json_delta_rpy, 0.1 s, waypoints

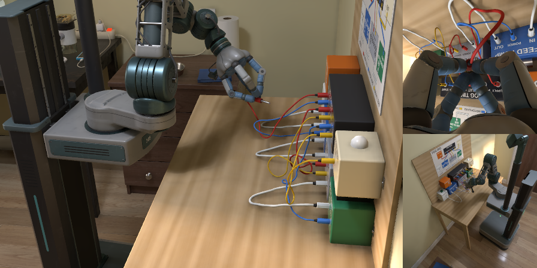R 460 138 958, 66 -33 -67, 74 42 52, 8, tips 0 -19 154, 17 0 154, 0 9 151, -10 0 151. Base. Camera 676 -1212 1551, -24 85 -47, 97 25 -5

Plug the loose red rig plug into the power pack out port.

{"arm": {"position": {"x": 16.3, "y": 22.8, "z": 6.5}, "rotation": {"roll": 0.2, "pitch": -0.3, "yaw": 8.4}, "grip": 0.00, "thumb": {"thumb_x": 0.0, "thumb_y": 15.5, "thumb_z": -8.5}, "index": {"index_x": -25.0, "index_y": 0.0, "index_z": -16.0}, "middle": {"middle_x": 0.0, "middle_y": -16.0, "middle_z": -10.9}, "ring": {"ring_x": 16.9, "ring_y": 0.0, "ring_z": -10.9}}, "base": {"forward": 0.2, "left": 0.0, "turn_left": 0.0}}
